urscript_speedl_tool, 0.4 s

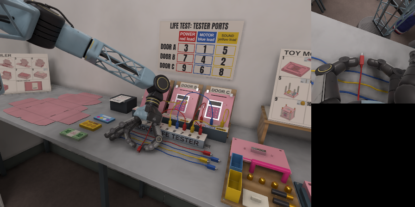R -47 392 575, -24 74 -62, -97 -13 21, 20, tips 0 -23 158, 30 124 157, 0 21 160, -30 125 157. Base. Camera 402, 2 34 94, 100 -5 0

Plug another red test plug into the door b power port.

speedl(in_tool([-0.005, 0.000, 0.007, 0.00, 0.00, 0.00]), a=5)
rq_move(224)
set_thumb([0.000, 0.002, 0.002])
set_index([0.000, 0.000, 0.000])
set_middle([0.000, -0.005, 0.000])
set_ring([0.000, 0.000, 0.000])
set_base([0.000, 0.000, 0.000])
